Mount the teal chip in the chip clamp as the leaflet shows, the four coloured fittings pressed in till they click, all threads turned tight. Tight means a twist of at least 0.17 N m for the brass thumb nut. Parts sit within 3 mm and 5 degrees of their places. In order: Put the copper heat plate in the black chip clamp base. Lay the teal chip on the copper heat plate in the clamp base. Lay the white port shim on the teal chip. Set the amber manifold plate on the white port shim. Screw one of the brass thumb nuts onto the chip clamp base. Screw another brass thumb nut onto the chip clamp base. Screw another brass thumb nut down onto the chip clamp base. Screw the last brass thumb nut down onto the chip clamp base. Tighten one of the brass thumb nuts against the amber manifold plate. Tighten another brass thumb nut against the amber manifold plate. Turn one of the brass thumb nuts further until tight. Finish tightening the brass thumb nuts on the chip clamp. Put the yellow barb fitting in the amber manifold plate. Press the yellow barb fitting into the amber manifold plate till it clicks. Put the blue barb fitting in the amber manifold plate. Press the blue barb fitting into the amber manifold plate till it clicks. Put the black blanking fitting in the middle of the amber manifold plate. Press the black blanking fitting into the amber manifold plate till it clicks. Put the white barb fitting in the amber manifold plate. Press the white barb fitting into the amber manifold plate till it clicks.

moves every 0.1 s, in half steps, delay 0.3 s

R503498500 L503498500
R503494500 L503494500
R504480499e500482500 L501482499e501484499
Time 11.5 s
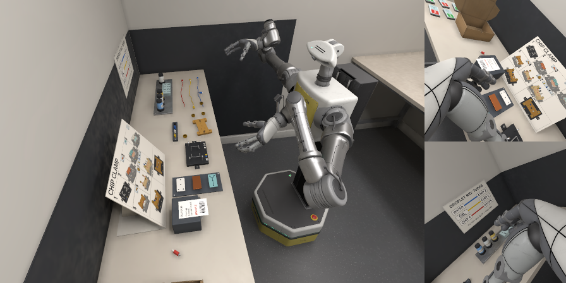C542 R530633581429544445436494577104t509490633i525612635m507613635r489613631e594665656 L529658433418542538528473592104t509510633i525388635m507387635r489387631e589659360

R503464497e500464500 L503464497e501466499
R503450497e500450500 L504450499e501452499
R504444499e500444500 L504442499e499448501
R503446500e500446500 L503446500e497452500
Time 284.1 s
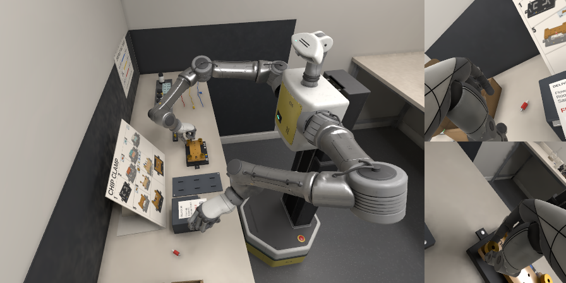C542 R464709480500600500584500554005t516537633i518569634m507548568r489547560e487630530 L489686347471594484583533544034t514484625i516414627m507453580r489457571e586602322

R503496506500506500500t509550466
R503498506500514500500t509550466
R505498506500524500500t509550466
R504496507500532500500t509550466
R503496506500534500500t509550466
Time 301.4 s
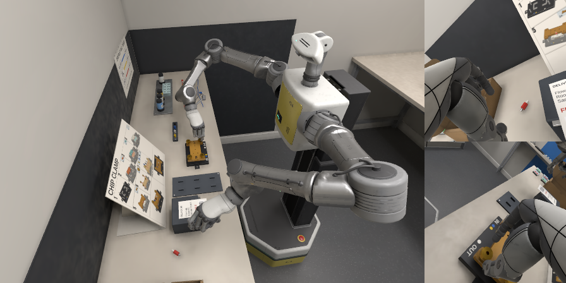C542 R480703483500600500537500407021t514525634i517576636m507547580r489544572e503627578 L489686347471594484583533544034t514484625i516414627m507453580r489457571e586602322

R499490501500490500500
R490484501500476500500
R477490499500448500500
R466500496500422500500e453522423
R459504494500406500500
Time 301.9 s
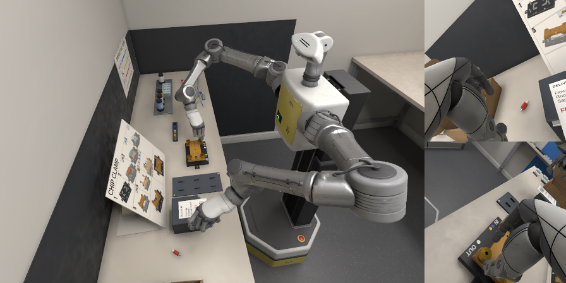C542 R480702483500600500539500408021t514525634i517576636m507547580r489544572e503627578 L489686347471594484583533544034t514484625i516414627m507453580r489457571e586602322

R456502494501400501500
R459502494501402501500
R465504494503410500500
R475514496503432500500
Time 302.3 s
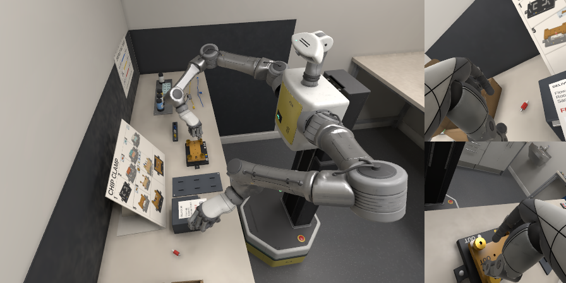C542 R473701482500600499578499438021t514525634i517576636m507547580r489544572e495630565 L489686347471594484583533544034t514484625i516414627m507453580r489457571e586602322

R483524499503454503500
R491530503503476503500
R497528503
R503518503
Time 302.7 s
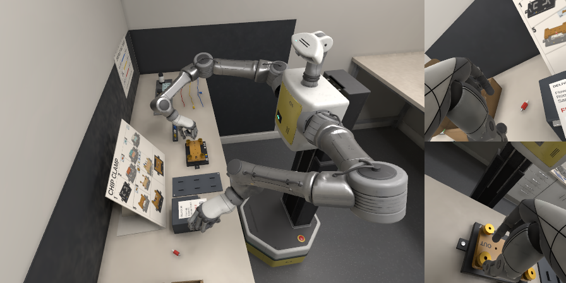C542 R466703481501600499600499494021t514525634i517576636m507547580r489544572e488633544 L489686347471594484583533544034t514484625i516414627m507453580r489457571e586602322

hold
hold
R501498501
Rt500501500i500498500
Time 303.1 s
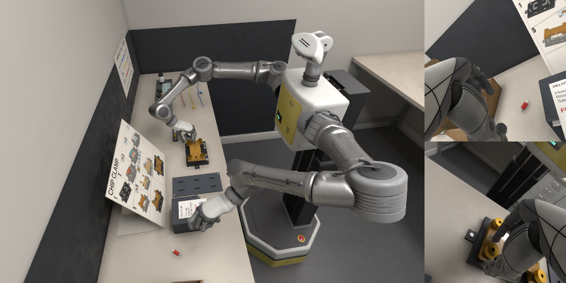C542 R464708481500600500600500505021t514525634i517576636m507547580r489544572e488636540 L489686347471594484583533544034t514484625i516414627m507453580r489457571e586602322

Rt501504500i500495500
Ri500494500
Rt501504500i500494500
Rt501504500i500494500
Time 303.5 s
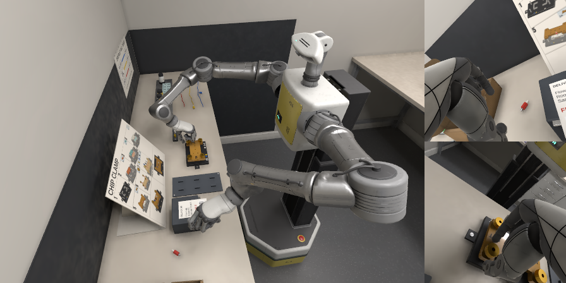C542 R464708481500600500600500504020t514525634i517575636m507547580r489544572e488636540 L489686347471594484583533544034t514484625i516414627m507453580r489457571e586602322

Ri500494500
Rt501504500i500499499
Rt501504500
Rt500499500i500497499
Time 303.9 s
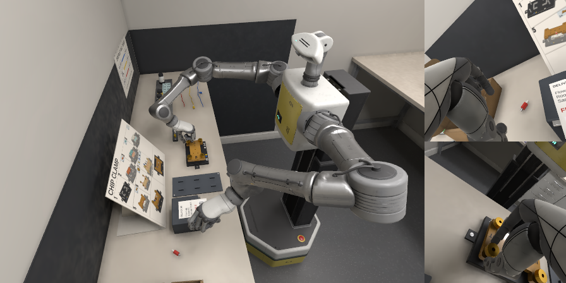C542 R464708481500600500600500505012t515531634i517569636m507547580r489544572e488636540 L489686347471594484583533544034t514484625i516414627m507453580r489457571e586602322

Rt502520493i504475491m500499498r500500498
Rt505540480i509456477m500500496r500500497
Rt508553466i513446461m500500496r500500497
R500498503500502500500t508552466i513448462m500500496r500500497
R503498503500510500500t508551467m500500497r500500497
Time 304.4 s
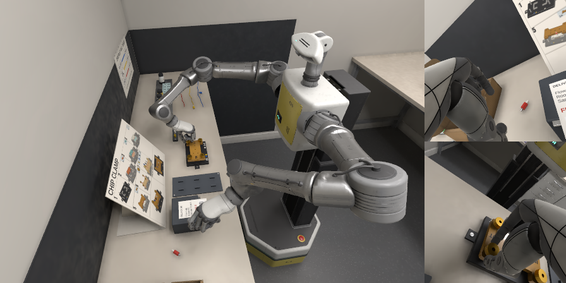C542 R464708481500600500600500505008t516533634i516567635m507547580r489544571e488636540 L489686347471594484583533544034t514484625i516414627m507453580r489457571e586602322

R506496500500520500500t507548469i513445461m500500497r500500497
R507496502499536501500t507547470m500500497r500500497
R507496502499550501500t507547470m500500497r500501497
R506496503499556501500t507547470m500500497r500501497
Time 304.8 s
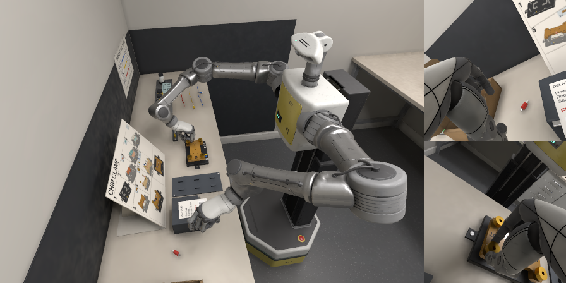C542 R464709481500600500600500503004t517538632i516569635m507547576r489544568e488636540 L489686347471594484583533544034t514484625i516414627m507453580r489457571e586602322

R506496503499554499500t507548469m500500497r500501497
R506496503499536499500t507548469m500500497
Rt507548469m500501498r500501498
R506496500t507548470m500501498
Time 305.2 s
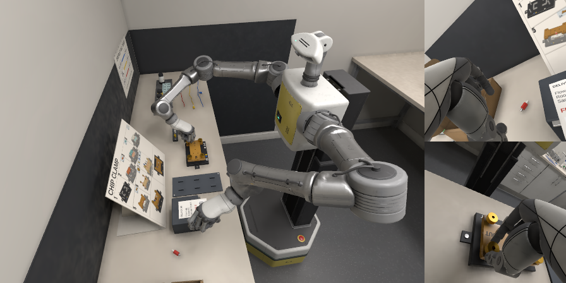C542 R464709481500600500596501472005t517537633i518568634m507548571r489545563e489637548 L489686347471594484583533544034t514484625i516414627m507453580r489457571e586602322

Rt507548470r500501499
R506496500500504500500t507548469
R506496500500512500500t507548469
R506496500499522501500t507548469
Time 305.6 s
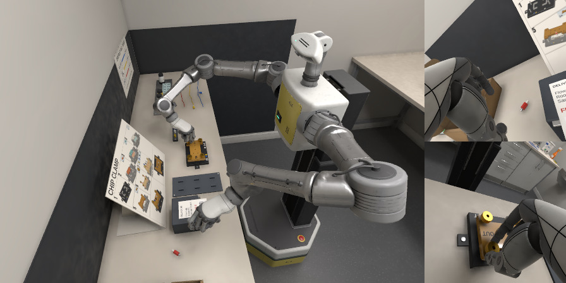C542 R464709481500600500591500458005t517537633i518568634m507548568r489546560e490637552 L489686347471594484583533544034t514484625i516414627m507453580r489457571e586602322

R506496500499532501500t507548470e509496524
R506496500500538500500t507548469
R506496500500542500500t507548469
R504496502500540500500t507548469
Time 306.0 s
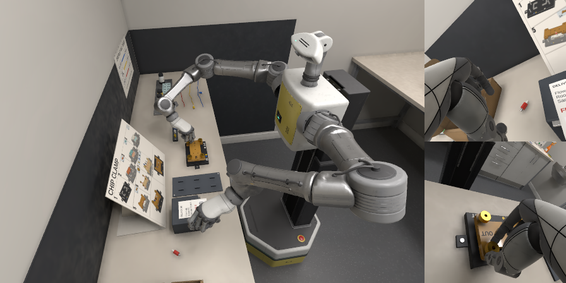C542 R464709481500600500588500452005t517537633i518568634m507548567r489546560e491637554 L489686347471594484583533544034t514484625i516414627m507453580r489457571e586602322

R506496500497526500500t507548469
R506496500t507548469
Rt507548469
R506496500500504500500t507548469
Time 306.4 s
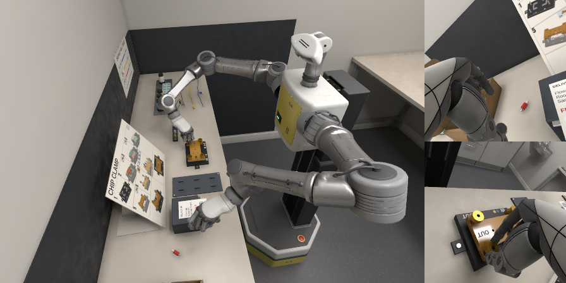C542 R464709481500600501571500429005t517537633i518569634m507548567r489546560e493636560 L489686347471594484583533544034t514484625i516414627m507453580r489457571e587603322

Rt507548469
Rt507548469
R506496500500504500500t507548469
R506496500500512500500t507548469
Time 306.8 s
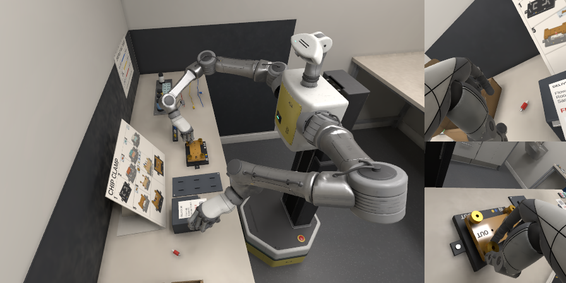C542 R464709481500600500569500428005t516537633i518569634m507548567r489546560e494636562 L489686347471594484583533544034t514484625i516414627m507453580r489457571e587603322

R506496500500522500500t507548469
R506496500500530500500t507548469
R506496500500532500500t508548469
R506496500500524500500t507548469
Rt508548469
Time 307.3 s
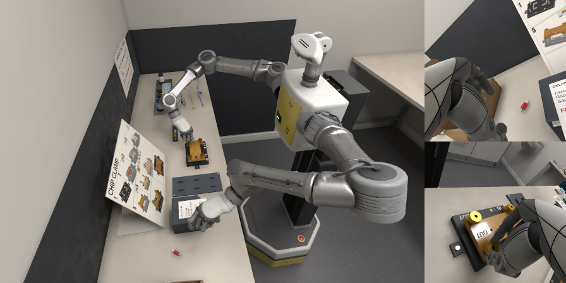C542 R464709481500600500565500424005t516537633i518569634m507548567r489546560e494636563 L489686347471594484583533544034t514484625i516414627m507453580r489457571e587603322

Rt508548469
Rt508548469
R504496499500506500500t508548469
R506496500500514500500t508548469
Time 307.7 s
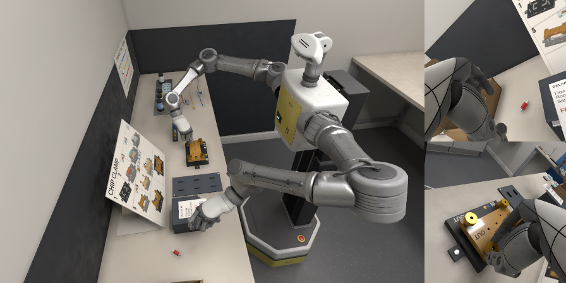C542 R464709481500600500553500415006t516537633i518569634m507548567r489546560e496635566 L489686348471594484583533544034t514484625i516414627m507453580r489457571e587603322

R506496500500522500500t508548469
R506496500500530500500t508548469
R504496499499534501500t508548469
R504496499499524501500t508548469
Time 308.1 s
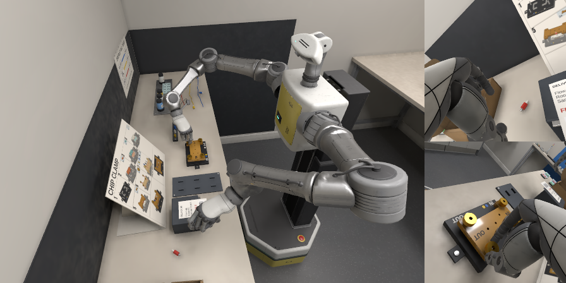C542 R464709481500600500549500413006t516537633i518569634m507548567r489546560e496635567 L489686347471594484583533544034t514484625i516414627m507453580r489457571e587603322

Rt508548469
Rt508548469
Rt508548469
R504496499500506500500t508548469
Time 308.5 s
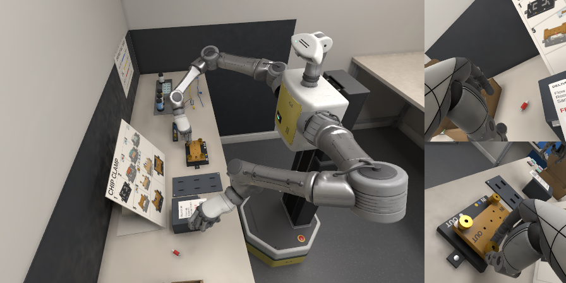C542 R464709481500600500535500406006t516537633i519569634m507548567r489546560e498633571 L489686348471594484583533544034t514484625i516414627m507453580r489457571e587603322

R504496499500514500500t508548469
R504496499500524500500t508548469i511444461
R504496499500532500500t508548469
R504496499500534500500t508548469
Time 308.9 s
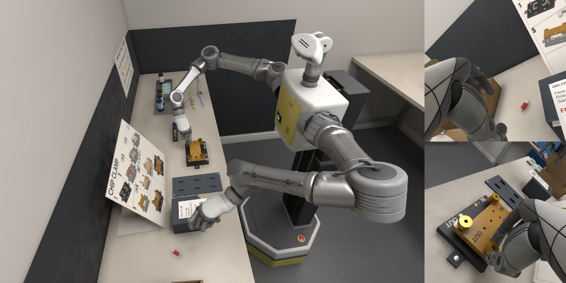C542 R464709481500600500534500406006t516537633i519569634m507548567r489546560e498633571 L489686347471594484583533544034t514484625i516414627m507453580r489457571e587603322

R510496499499522499500t507548468i512445463
R513494499500510500500t507547469i513446464
Rt507547469
Rt507547469
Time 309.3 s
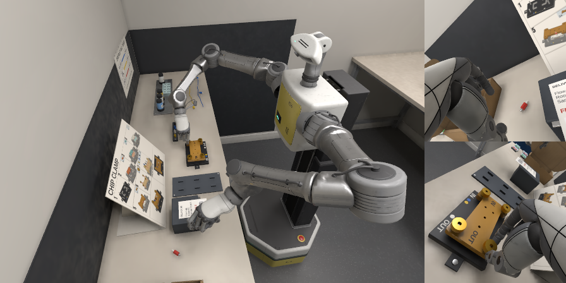C542 R463709481500600500515500401003t517539632i517568634m507548567r489546560e500631574 L488686348471594484583533544034t514484625i516414627m507453580r489457571e587603322

Rt504538479i509456476
R510496499t501514495i503483495
R508496500t500500499i500501500
R506496503t500500499
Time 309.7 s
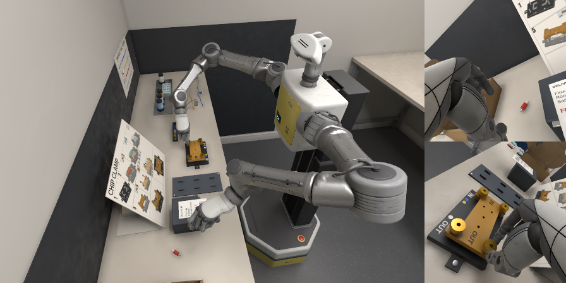C542 R463709481500600500513500401003t517539632i517568634m507548567r489546560e500630574 L488686347471594484583533544034t514484625i516414627m507453580r489457571e587603322

R501498504
R500498503t500501500i500501500
Rt500499500i500502500
Rt499493500i500507500m500499504r500499503
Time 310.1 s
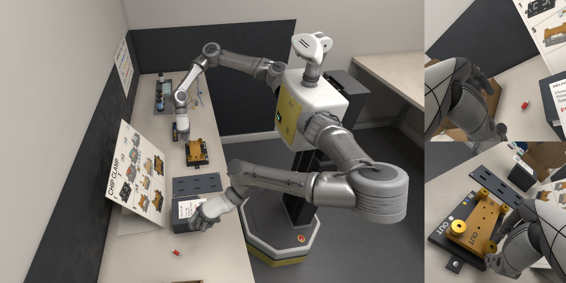C542 R463708481500600500513500401008t516535632i516571634m507548567r489546560e500630574 L489686347470594484583533544034t514484625i516414627m507453580r489457571e587603322

Rt498489501i500508500m500499506r500499506
R503494500t498492502i500505501m500500506r500499506
R504490502m499500507r500499506
R506482500i500499501m499500506r500499505
